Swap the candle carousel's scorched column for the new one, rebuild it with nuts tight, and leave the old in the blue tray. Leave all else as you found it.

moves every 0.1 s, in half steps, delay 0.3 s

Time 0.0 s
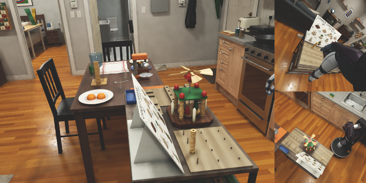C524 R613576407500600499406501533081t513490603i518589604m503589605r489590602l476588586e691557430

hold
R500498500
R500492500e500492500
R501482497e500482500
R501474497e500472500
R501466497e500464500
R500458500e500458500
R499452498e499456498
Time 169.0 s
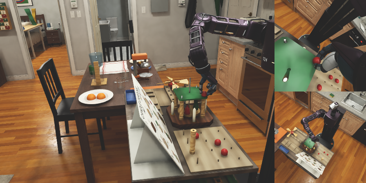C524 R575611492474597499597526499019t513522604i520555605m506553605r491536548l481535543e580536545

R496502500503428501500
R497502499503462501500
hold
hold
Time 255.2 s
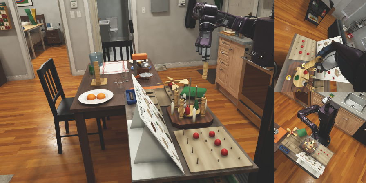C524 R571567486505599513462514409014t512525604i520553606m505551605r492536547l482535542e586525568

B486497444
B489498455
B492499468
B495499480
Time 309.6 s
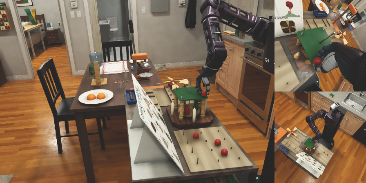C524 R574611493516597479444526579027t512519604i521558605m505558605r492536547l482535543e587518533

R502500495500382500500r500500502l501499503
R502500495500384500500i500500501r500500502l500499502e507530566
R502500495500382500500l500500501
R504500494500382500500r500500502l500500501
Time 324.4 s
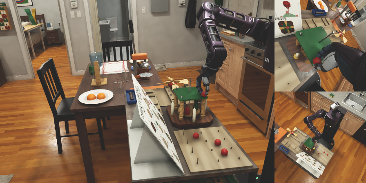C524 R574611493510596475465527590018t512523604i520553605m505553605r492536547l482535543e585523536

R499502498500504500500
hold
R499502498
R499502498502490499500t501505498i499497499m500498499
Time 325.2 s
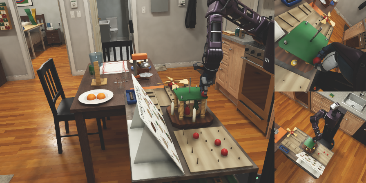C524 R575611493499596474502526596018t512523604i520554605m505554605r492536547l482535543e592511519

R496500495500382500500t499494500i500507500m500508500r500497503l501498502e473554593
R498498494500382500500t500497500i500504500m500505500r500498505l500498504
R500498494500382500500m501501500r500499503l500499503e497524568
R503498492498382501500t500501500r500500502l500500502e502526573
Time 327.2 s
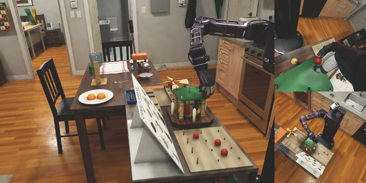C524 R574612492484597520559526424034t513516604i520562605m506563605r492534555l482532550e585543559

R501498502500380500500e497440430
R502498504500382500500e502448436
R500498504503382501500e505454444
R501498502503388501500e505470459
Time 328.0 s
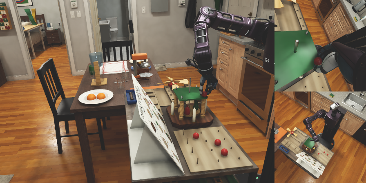C524 R574612493480596482571526565034t513516604i520562605m506563605r492534555l483532550e583529536

hold
hold
hold
hold
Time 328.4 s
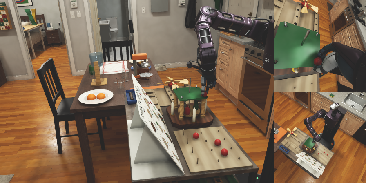C524 R574612493487597477547526584034t513516604i520562605m506563605r492534555l483532550e583529536

R503500497e501494493
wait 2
R504498498
hold
Rt500503500i500497500m500497500
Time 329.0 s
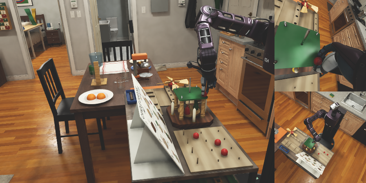C524 R574612493487597477548526584034t513516604i520562605m506563605r492534555l483532550e583528535

Rt500505500i500496500m500495500
Ri500496500
Rt500504500i500496500m500495500
Rt500504500i500496500m500495500
Ri500496500m500495500
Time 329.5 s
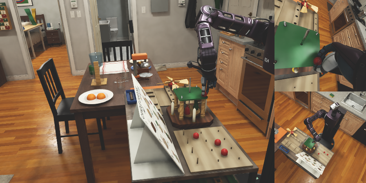C524 R575612493487597477548526584029t513519604i520560605m506560605r492534555l483532550e583528535

Rt500499500i500495500m499500500
Rt500504499i500499500m500498499
Rt501508498i499498499m500497498r500500498l500500498
R501500497500518500500t500506499i499500499m500497499
R503500497500542500500t500506499i499498499m500497499r500500497
R505500496500576500500l500500498e499504509
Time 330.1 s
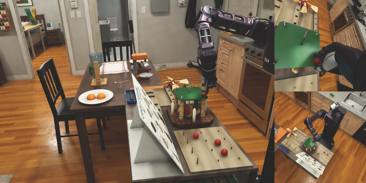C524 R575612493487597477548526584023t513521605i520555606m505556606r492534555l483532550e583528535

R505500496500602500500t502506499i500497500r500500498
R502500495498618501500l500501498e502502525
R502500495498622501500t503507498i500497499m500496499r500501498
R502500495500622500500i499496499e502512547
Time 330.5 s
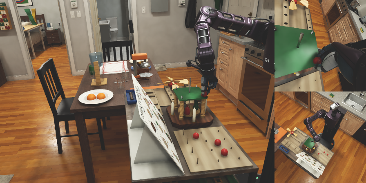C524 R575612493482597482569526567020t511523604i520556605m505555605r492533552l482533548e583529536

R500502496500624500500l500501499e503522559
R498502496498622501500t503507499r499501498l500501499e507516560
R498500496498622501500
R498500496498624501500e514494546
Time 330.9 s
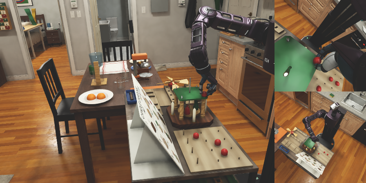C524 R575611492474596499596526505020t511523604i520555605m506555605r492534551l482533546e583530542

R499500498500622500500e515492543
R499502498498618501500
R497502499498614501500
R500500500498602501500e521416455
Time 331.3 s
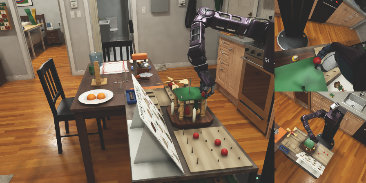C524 R574611492484596521558526423020t512523604i520555605m506555605r491535549l482534545e585530553

R500500500500586500500
R503500501500574500500e517442446
R503502501500574500500e503494497
R503502501500590500500e487550548
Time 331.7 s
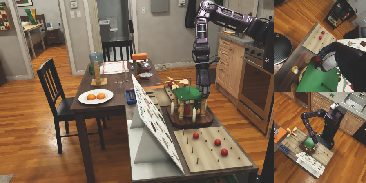C524 R574612492504597526487526404020t512523604i520555605m506555605r491535549l482534545e589520552

R501502502501606502500e477592570
R499500503499616503500t505507498r500501499l500500499e476592547
R501500502499622503500
R503500501501622502500e483520468
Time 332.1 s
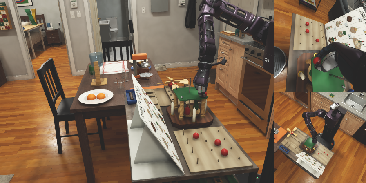C524 R574612492518596520438527426020t511523604i519555605m506555605r491535549l482534545e590517550

R503500501501620502500e487500451
R503502503501604502500e493484445
R503502503500580500500e498476451
R505500502500548500500
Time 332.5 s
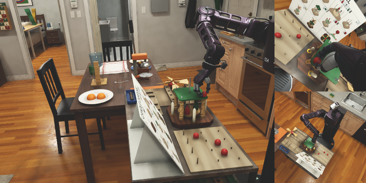C524 R574611493526596503405526485019t513523604i520555605m506555605r491536548l482535544e585529553

Rt501507499
hold
hold
Rt500511498i500495499m499493498
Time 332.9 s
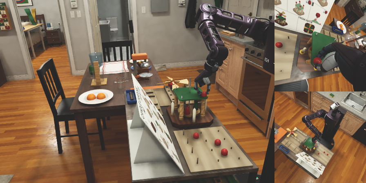C524 R574611493522596486417526549019t514523604i520555605m506555605r491536548l482534544e585526544

R502502499502502499500t501516495i499492498m499491497
R504502498502520499500t501516495e500496485
R504502498500542500500t501517494i499492497m500490496l500501499e502484469
R504502500500560500500r500500499
R504502500500570500500e497498471
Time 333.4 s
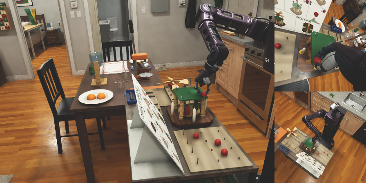C524 R574611493522596486418526551018t514524604i520554605m505555605r491536548l482534544e585526543

R506502500500574500500
R506502500500574500500t506517495i498494499e499496472
R509504501501568497500e513466447
R509504501501562497500t508518495m498489496e535428410
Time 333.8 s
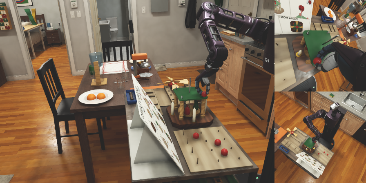C524 R574611493517596480438526574017t510524604i520553604m506555605r491536547l481535543e585524538

R506502500500552500500e541430405
R503502497501540502500t509518494i499492497e533456428
R498502496501524502500i499490497m500494498
hold
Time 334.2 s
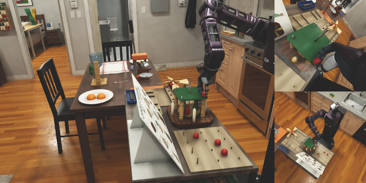C524 R575612493505596474485526595018t509524604i520554605m506555605r491536547l481535543e588517528

hold
Rt507512497i498492498m500495498
Rt502504499i499497499m500498499
Rt500499500i500501500m500501500
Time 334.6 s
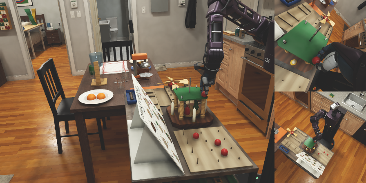C524 R575611493499597474503526597015t510526604i521555605m504552605r491536547l481535543e592511519

Rt500497500i500503500m500504500
Rt501495500i500505500m500506500
R497502499t503492500i500508499m500510500r500500503l501498502
Rt503493501i500505500r500499503l501497503
Rt503496501m501504501r500498506l500499503
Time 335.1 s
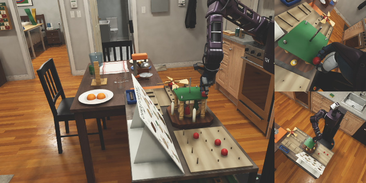C524 R575611493499597474503526597019t509523604i521556606m504554605r491536547l481535543e592511519

R504496498i499500500r500500504l500499502
R504476498500498500500t501501500r500500503l500500502
R502458495499490498500r500500502e505486533
R502460484498458496500e488506557
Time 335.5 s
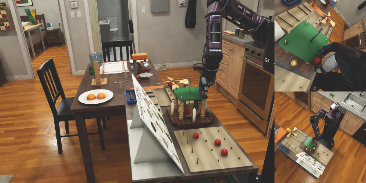C524 R574612493499597474503526597035t512515604i521563605m504563605r492535550l482533545e592511519

R499472470496422495500r500500502l500500501e482520552
R497484460493396494500l500500501e479528545
R496488454493386494500r500500501l501500501e484524535
R499492451495384493500l501500501e483530533
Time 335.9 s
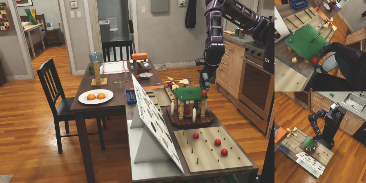C524 R575606492503596474492527596034t513516604i520562605m505562606r492534554l482533547e592510525

R500494448495382493500l500500501e483534528
R503498443493382494500l500500502
R503502434494382496500e479550511
R506512420495382498500e477556492
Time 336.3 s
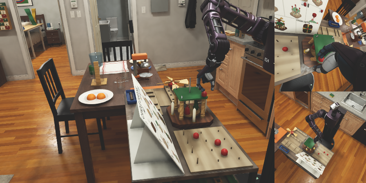C524 R575603482529594484423533555033t513516604i520562605m505562606r492534555l482533549e588515532

R508524408494382500500e480554467
R511536394493384505500e484552446
R512544387492388507500e487560432
R513556389491396510500
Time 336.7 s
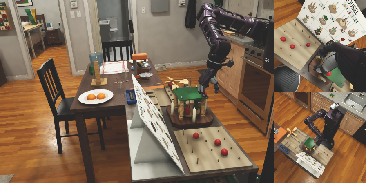C524 R575604469535593508409536480033t513516604i520562605m505562606r492534555l482533550e584525534

R513570400489408511500e492602443
R511590431483436511500
R507602465480466510500
R504590490481486508500e500590515
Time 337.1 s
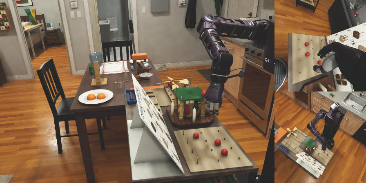C524 R577613448517596524447529420033t513516604i520562605m505562606r492534555l482533550e582537521

R506568498485496506500
R504536500
hold
R504502498
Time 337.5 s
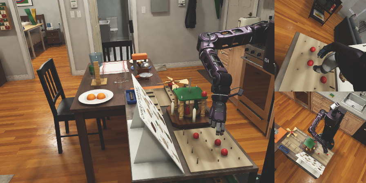C524 R577632441506599516466517407033t513516604i520562605m505562606r492534555l482533550e581557518

hold
hold
hold
hold
R500514500
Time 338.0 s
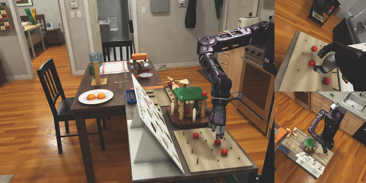C524 R577635442505599513465514407033t513516604i520562605m505562606r492534555l482533550e581562519

R499530503
R499540503
R499540503
R501536502
R503530501
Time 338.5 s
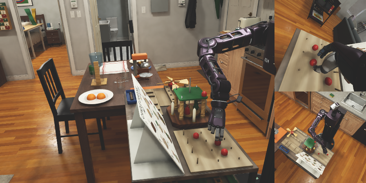C524 R577639442505599513465514407033t513516604i520562605m505562606r492534555l482533550e581564519

R502516499
hold
hold
hold
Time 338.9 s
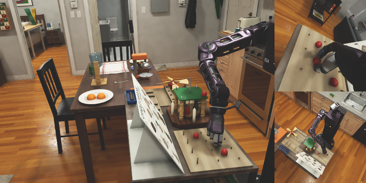C524 R577646442505599513465514407033t513516604i520562605m505562606r492534555l482533550e583569519

hold
hold
R500498500
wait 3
Rt500505500i500496500m500494499
hold
Ri500496500m500494500
Rt500504500i500496500m500495500
Rt500504500i500496500m500496500
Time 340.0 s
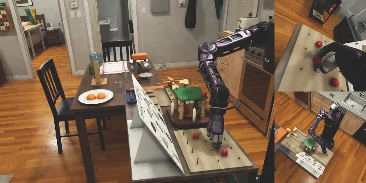C524 R577646442505599513465514407032t513517604i520562605m505561606r492534555l482533550e583570519

Rt500499500i500496500m500499500
Rt500501500i501500500m500499500
Rt500506499i500499500m500497499r500500499l500500499
Rt501512497i499497499m500495498r500500497l501500498
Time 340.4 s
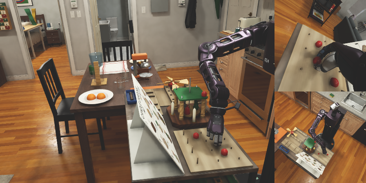C524 R577646442505599513465514407022t513521605i520557605m505555605r492534555l482533550e583570519

Rt501510497i499497499m500496498
Rt500509498i499495499m500495498l501500498
R502496499m500494498r500500498l500500498
R501478502r500500498
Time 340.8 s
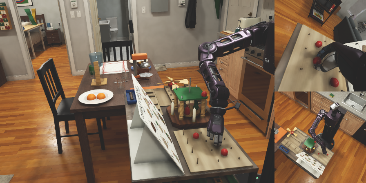C524 R577646443505599513465514407021t513522605i520556605m505555605r492534554l482533549e583570519

R500452506502498499500r500500498l500500498
R501424519507492497500e487434516
R501402530512488497500t501510498r500500498l501501498e487414521
R500390537514486497500t501512497r500500498e489410526
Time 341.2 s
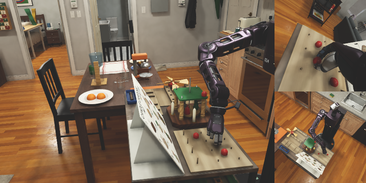C524 R577645443505599513465514407020t513522604i520556605m505554605r492534552l482533547e582569519

R497386540516484496500t501513497i500495499m499494498l500501498
R488390546516480496500r500501498
R478398552511476495500
R457418563505468496500m500493497l500501499
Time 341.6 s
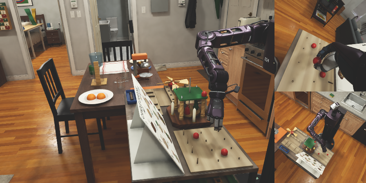C524 R576626448505598520472520406020t513522604i520555605m506554605r492534550l483534545e580554524

R435444574501462497500
R420468580497458497500
R413484578493456499500t500511497i499495498r499501499
R409490578491456499500
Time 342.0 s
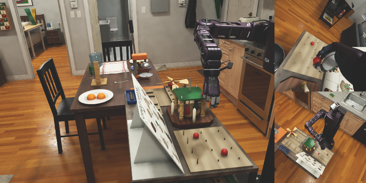C524 R571606459503596527488527404019t513523604i520555606m505554606r492535548l482534543e580542533

R413494578491454499500
R435504578487448495500
R460516572482446492500
R494522554480454493500
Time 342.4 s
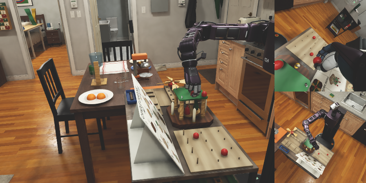C524 R556602473498597523514523404019t513523604i520555605m505554605r491535547l482535543e580548544

R521524530483468494500e503482523
R524516512490482496500t500510497i499496499m500494498e502466516
R512504502497494499500t500509498i499497500
Rt499508498m500495499
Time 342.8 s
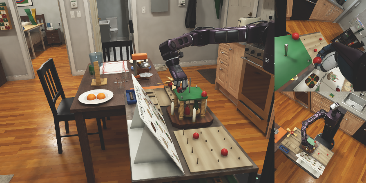C524 R544604489496600508550509414019t513523604i520555605m505554605r491536547l482535543e581556547

Rm500495498
hold
Rt500508498
hold
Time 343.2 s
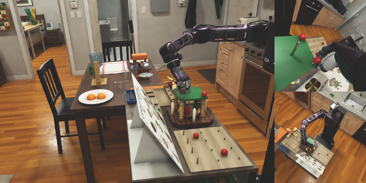C524 R547606490497600503557504418020t513523604i520555605m505554606r491536547l482535543e581551549

hold
hold
hold
R503500497
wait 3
R503506497
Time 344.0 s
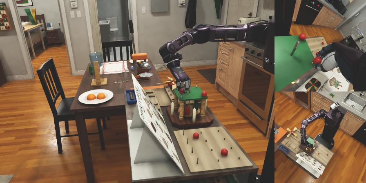C524 R547606490497600504557504418020t512523604i520555606m505555605r491536547l482535543e581551549

R503514497
R503516497
R504512498
R504508498
hold
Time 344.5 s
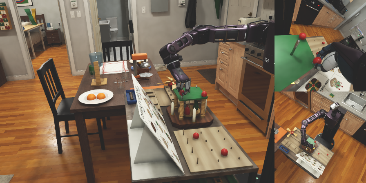C524 R547608490497600504557504418020t512523604i520555606m505555605r491536547l482535543e581552548

hold
hold
R501504497
R501508497
